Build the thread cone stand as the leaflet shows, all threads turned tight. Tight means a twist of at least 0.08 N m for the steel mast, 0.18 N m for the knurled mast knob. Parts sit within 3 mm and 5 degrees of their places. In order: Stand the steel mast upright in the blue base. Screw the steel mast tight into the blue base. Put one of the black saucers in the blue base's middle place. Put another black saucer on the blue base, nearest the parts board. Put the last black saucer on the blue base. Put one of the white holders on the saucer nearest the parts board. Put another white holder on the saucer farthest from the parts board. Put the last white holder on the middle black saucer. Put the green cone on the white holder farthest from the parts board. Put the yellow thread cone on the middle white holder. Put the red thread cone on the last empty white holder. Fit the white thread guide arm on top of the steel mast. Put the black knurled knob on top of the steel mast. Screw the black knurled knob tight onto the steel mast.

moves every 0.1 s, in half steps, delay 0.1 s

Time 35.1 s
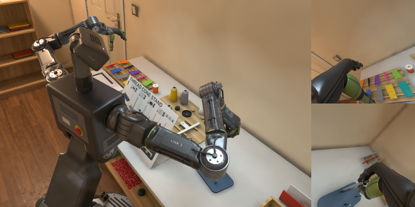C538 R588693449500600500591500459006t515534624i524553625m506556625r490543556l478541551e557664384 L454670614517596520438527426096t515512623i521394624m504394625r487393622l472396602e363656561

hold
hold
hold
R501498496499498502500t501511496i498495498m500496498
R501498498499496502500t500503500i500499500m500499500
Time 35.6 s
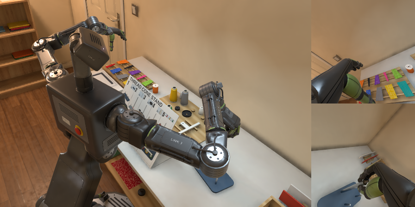C538 R588693449500600500591500458006t515534624i524553625m506556625r490543556l478541551e557662384 L454670614517596520438527426096t515512623i521394624m504394625r487393622l472396602e363656561

R501498498500492500500t500499500i500502500m500502500
R501498498500486500500t500497500i500503500m500504500
R501500498499466502500t500494500i500509500m500507500r500500501l500500501
R500500500501444503500t500494499i500510500m500507500r500500503l500499503
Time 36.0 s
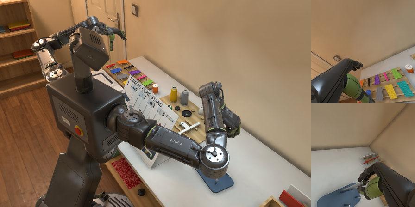C538 R588693449500600500593500463011t515531625i524555625m506558625r490543556l478541551e557661383 L454670614517596520438527426096t515512623i521394624m504394625r487393622l472396602e363656561

R498498499502420501500r500497505e454498431
R496498499500402500500t500501500r500498506l501498505
R496498499500396500500r500500504l500500504e442504436 Le501502503
R498496499502398501500r500500504l500500503
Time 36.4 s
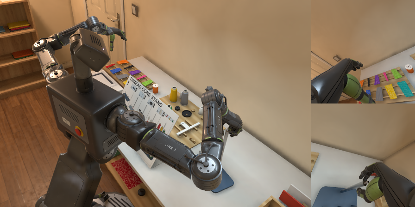C538 R588694449499600499598501518024t515526624i524565625m506565625r490540561l478540555e548661371 L455670614517596520438527426096t515512623i521394624m504394625r487393622l472396602e363657561

R497498501504400499500l500500502
R497500501503402499500
R498498499502402501500i499500500r500500502l501500501
R497498501502402501500l501500501
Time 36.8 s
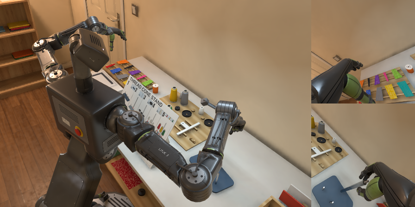C538 R588694449500600499560501580022t515528624i524565625m506565625r490540565l478540558e541661363 L454670614517596520438527426096t515512623i521394624m504394625r487393622l472396602e363656561

R497496501502402501500
R498498499501398498500
R498498499501394498500
R496498499500392500500
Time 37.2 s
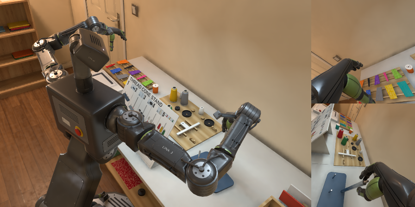C538 R588693449499600500491500600022t515528624i523565625m506565625r490540566l479540559e547661370 L455670614517596520438527426096t515512623i521394624m504394625r487393622l472396602e363657561

R496496499500402500500t500505500i500496500m500496500
R496498499500418500500
R496498499500444500500t500505500i500496500m500496500
R496498499500474500500t501500500i500496500m500496500
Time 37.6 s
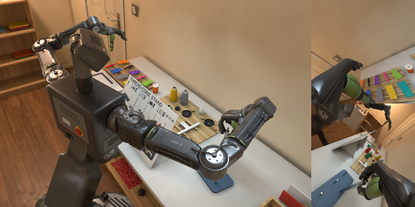C538 R587693449499600500428499569016t515531624i523562625m506562625r490540566l479540559e557662384 L455670614517596520438527426096t515512623i521394624m504394625r487393622l472396602e363657561

Rt500500499i500496500m500496500
Ri500495500m500496500
Ri500495500m500496500
R498498499t500499500i500495500m500496500
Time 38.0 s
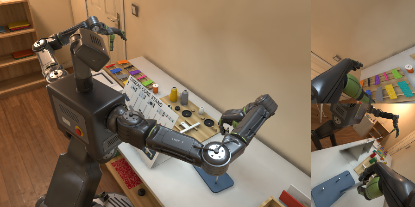C538 R587693449499600500420499560011t515531624i523557625m506557625r490540566l479540559e559662387 L454670613517596520438527426096t515512623i521394624m504394625r487393622l472396602e363657561

Ri500500499m500496501
Rt500503500i500498499m500499500
Rt501510498i499495498m500497498r500500498l500500499
Rt501512497i499493498m500496497r500500497l500500497
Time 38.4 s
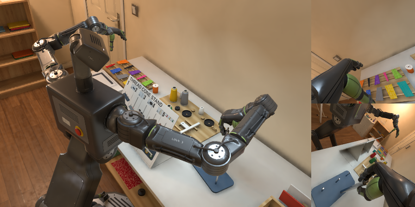C538 R587693449499600500420499560010t515530624i524556625m506554626r490540566l479540559e559662387 L454670614517596520438527426096t515512623i521394624m504394625r487393622l472396602e363657561

R499498497501516498500
R498498499501544498500t501511497i498492498m499494497r500500497l501500498
R499498497500572500500r500500497l501501498
R501498498500596500500l500500498
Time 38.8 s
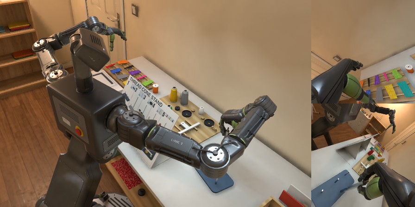C538 R587693449500600500430500572007t515532624i524554625m506554625r491540563l479540556e557662383 L455670614517596520438527426096t515512623i521394624m504394625r487393622l472396602e363657561

R501498498500608500500t502512497r499500497l500500498e445502428 Le501500503
R501498498500612500500t502514496i498492497l500500498
R501500498500610500500t503515495i498491496m500494497r500501497l500501498
R501500498500604500500t503516495i498490496m500493497l500501498e463498463
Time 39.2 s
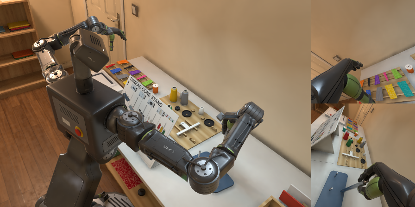C538 R588693449499600499499501600006t514533624i524554626m506553625r490540560l479540554e546662369 L454670614517596520438527426096t515512623i521394624m504394625r487393622l472396602e363657561

R500500500501598498500r500501498
R498498499500596500500l500501499
R499500497502596501500
R501500498500598500500r500501499
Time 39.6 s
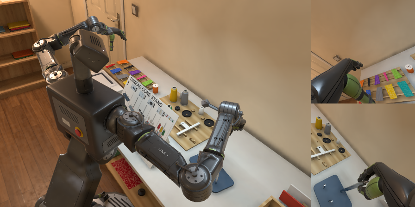C538 R588693449499600499567501574006t514533624i525553625m506554625r490541557l478541552e541661364 L454670614517596520438527426096t515512623i521394624m504394625r487393622l472396602e363657561

R498500499500604500500
R498500499500598500500
R500498500500582500500
R500498500499552502500
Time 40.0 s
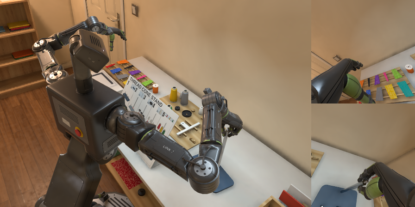C538 R588693449500600501599500510006t514533624i525553625m506553625r490542556l478542551e549661372 L454670614517596520438527426096t515512623i521394624m504394625r487393622l472396602e363657561

R498498499499522502500
Rt505517494i497491496m499494497r499501499
Rt505516495
Rt505510497i498494497m500497498
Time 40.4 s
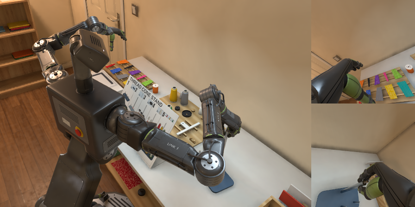C538 R588693449500600501599500486006t513532624i525553625m506553625r490542556l478542551e553662377 L455670614517596520438527426096t515512623i521394624m504394625r487393622l472396602e363657561

Rt502505499i499497499m500499499
R498498499500496500500t500499500i500501500m500501500r501499500
R498498499500494500500t500498500i500502500m500502500
R498500499500492500500t500496500i500504500m500504500
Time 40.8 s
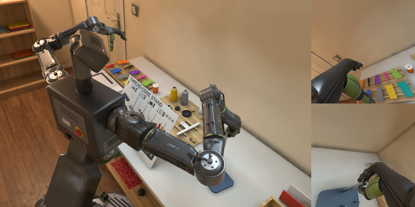C538 R588693449499600500599501487007t514532624i525553625m506554625r490543556l478542551e553662377 L454670614517596520438527426096t515512623i521394624m504394625r487393622l472396602e363657561

R498500499500474500500t501493500i501509499m500512500r500500503l500499501
R498498499500448500500t501495500i499510500r500499504l500500503
R499496497500424500500t501501500m501506500r500499507l500499504
R497496497500406500500l501497504
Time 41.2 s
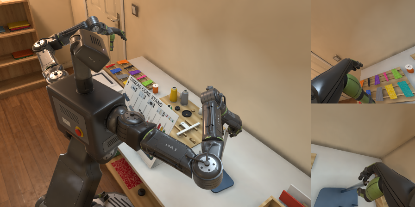C538 R588694449499600500600501509023t514525624i525562625m506565625r491541559l478541552e549661372 L455670614517596520438527426096t515512623i521394624m504394625r487393622l472396602e363657561

R499498497503400499500r499499504l501498505
R500498500503404499500r499500502
R498498499502406501500r500500502l500500502e492510491
R497498501502404501500l500500501
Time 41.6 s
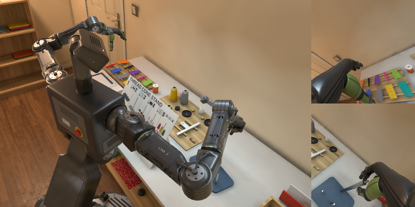C538 R588694449499600500576501565023t515528624i524565625m507566625r490540564l479539558e540659363 L454670613517596520438527426096t515512623i521394624m504394625r487393622l472396602e363657561

R499498502503402499500r500500501
R498500499501398498500
R496498499501392498500
R496496499500388500500
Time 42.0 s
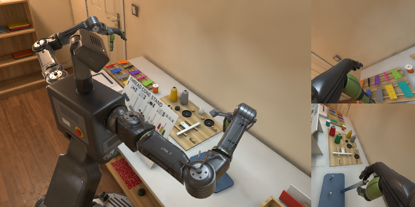C538 R588694449499600500505500600022t515528624i524565625m507566625r490540566l479539559e545661367 L455670614517596520438527426096t515512623i521394624m504394625r487393622l472396602e363657561

R496496499500390500500t500505500i500496500m500496500
R496498499501404498500m500495500
R496498499501422498500t500505500i500495500m500495500
R494498498498454499500t500502500i500495500m500495500
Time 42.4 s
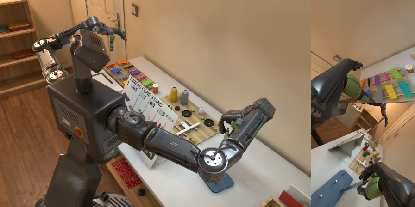C538 R588693449500600501433499574016t515531624i524562625m507563625r490540566l479539559e556663382 L455670614517596520438527426096t515512623i521394624m504394625r487393622l472396602e363657561

R496498499498484499500t500499500i500495500m500495500
R497498497i500495500m500495500
Ri500495500m500495500
Ri500494500m500497500
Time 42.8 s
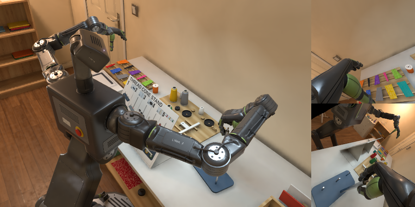C538 R587693449500600501419499559011t515531625i524557626m507557625r490540566l479539559e559663387 L455670614517596520438527426096t515512623i521394624m504394625r487393622l472396602e363657561

Rt501505499i499498499m499499499
Rt501512497i499497498m499496498r500500498l500500499
Rt501515496i498496497m499495497r500500497l501500497
Rt501513496r500500497
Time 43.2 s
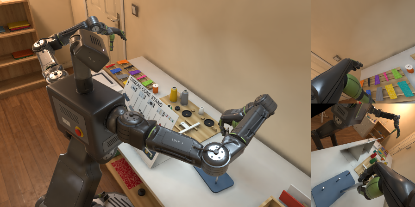C538 R587693449500600500419500559008t515532624i524555626m506555625r490540565l479539559e559663387 L454670614517596520438527426096t515512623i521394624m504394625r487393622l472396602e363657561

R498498499500502500500i498493498m500494498r500500497l501501497
R497498501500526500500r500500497
R497498501500556500500m500493497r500500497l500500498
R498498499500584500500m500494497r500500497l500500498
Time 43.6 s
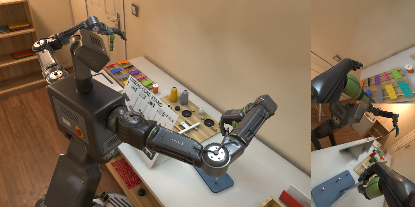C538 R587693449500600500421500561007t515533624i523555625m506555625r490540562l479540556e558663385 L455670614517596520438527426096t515512623i521394624m504394625r487393622l472396602e363657561

R500498500500604500500
R501498498500612500500t501513496r500501497l500501498
R501498498500610500500t502516495i499492497m499493496l500501498e445494435
R501498498500604500500t502518495m499492496
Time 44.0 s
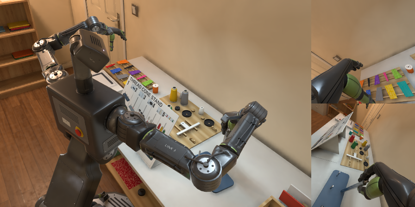C538 R587693449499600499486500599007t514533624i523555626m507555625r490540558l479540553e547661370 L454670613517596520438527426096t515512623i521394624m504394625r487393622l472396602e363657561

R501498498501600498500r500501499l500501499
R500498500500596500500
R500500500502596501500r499501499
R501500498502598501500
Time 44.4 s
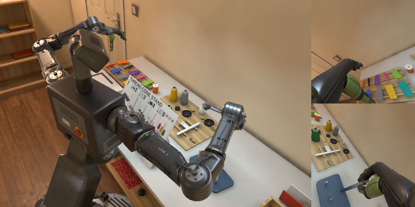C538 R588693449499600499557501582006t514534624i525554625m506555625r490542557l478541551e540659363 L454670614517596520438527426096t515512623i521394624m504394625r487393622l472396602e363657561

R501500498500602500500
R500500500499606502500
R501500498500596500500
R501500498500578500500
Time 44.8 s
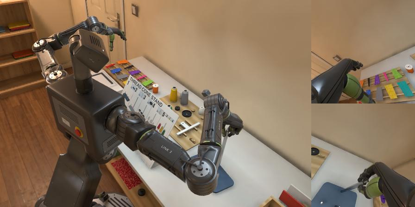C538 R588694449499600500595501531006t514534624i525554625m506555625r490542556l478542551e546660369 L454670614517596520438527426096t515512623i521394624m504394625r487393622l472396602e363657561

R501498498498548499500
R501498498497520501500
R501500498499504502500
hold
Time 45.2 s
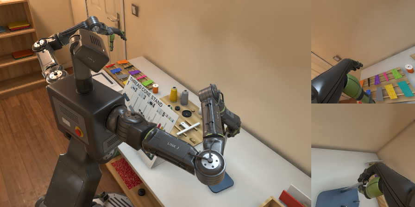C538 R588694449500600500599500483006t513534625i525554625m506555625r490542556l478542551e554663378 L454670614517596520438527426096t515512623i521394624m504394625r487393622l472396602e363657561

Rt504517494i497492497r500501500
Rt503514496i498494498m499493497
R501498498500498500500t501505499i499498499m500497499
R501498498500496500500t500499500i501501500m500501500r500499500
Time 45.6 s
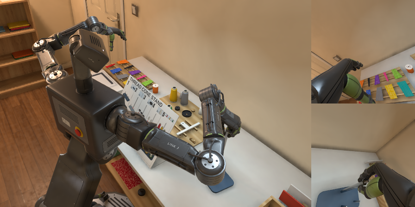C538 R588694449500600500599500483006t514533625i524554626m506555625r490543556l478542551e554663378 L454670614517596520438527426096t515512623i521394624m504394625r487393622l472396602e363657561

R501500498500494500500t500497500i501503500m500503500
R499500497499490502500t500496500i500505500m500505500
R498500499499468502500t501494499i500510500m500510500r500500503l500499503
R498498499500442500500t501496499i499509500m500508500r500499504
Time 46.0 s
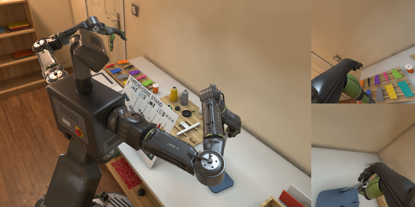C538 R588694449499600500599501488013t513529625i525557625m506558625r490542556l478542551e553662377 L454670614517596520438527426096t515512623i521394624m504394625r487393622l472396602e363657561

R497496497501418498500t501500500l501497504e449486440
R496498499502404501500m500501500r500499505l501499504
R498498499502400501500t501502500l501499504
R498498499503402499500r500500504l500501503
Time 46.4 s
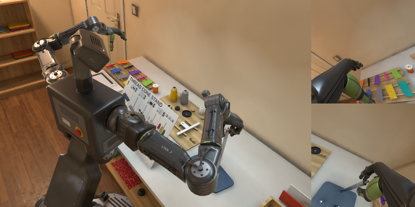C538 R588694449499600499590501543024t514527625i524566625m506566625r490540561l479539556e543659366 L454670614517596520438527426096t515512623i521394624m504394625r487393622l472396602e363657561

R500496500503404499500l500500502e489508488
R500498500502404501500r500500502
R497498501502404501500
R497498501501398498500
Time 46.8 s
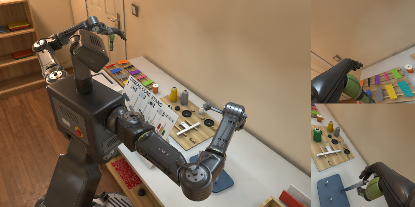C538 R588694449499600500540501592022t515528624i524566625m506566625r490540565l478539559e541660364 L454670614517596520438527426096t515512623i521394624m504394625r487393622l472396602e363657561

R496498499501390498500
R496498499500384500500
R496498499500386500500t500504500i500495500m500495500
R496498501500400500500
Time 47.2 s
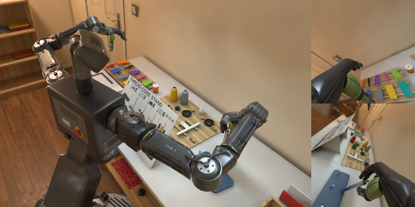C538 R588694449499600500462500592022t515528624i524566625m506565625r490540566l478539559e551662375 L455670614517596520438527426096t515512623i521394624m504394625r487393622l472396602e363657561

R496498499500420500500t500504500i500495500m500495500
R497498497501454498500t500504500i500494500m500495500
R497496497499484497500t500499500i500495500m500495500
Ri500494500m500495500
